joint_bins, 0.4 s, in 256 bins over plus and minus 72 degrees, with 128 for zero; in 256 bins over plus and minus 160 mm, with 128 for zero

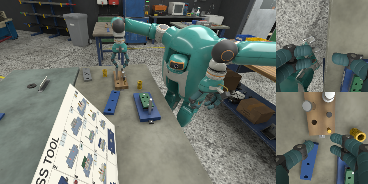R joints 89 75 -60 117 102 -95 -90, 401 -228 165, -1 0 -100, -90 44 1, 28, tips 0 -23 145, 12 22 147, -12 22 147. L joints 96 100 -73 126 -72 87 21, 348 330 176, 0 -1 -100, 89 -45 0, 30, tips 0 24 130, 12 -23 131, -12 -23 131. Torso joints 471. Base. Camera 834 517 553, -51 -65 -57, -80 60 3

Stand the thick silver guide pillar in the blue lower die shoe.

118 145 130 130 127 133 112 56 128 128 128 128 128 128 128 128 128 128 128 128 128 128 128 128 61 128 128 128 128 128 128 128 128 128 128 128 128 128
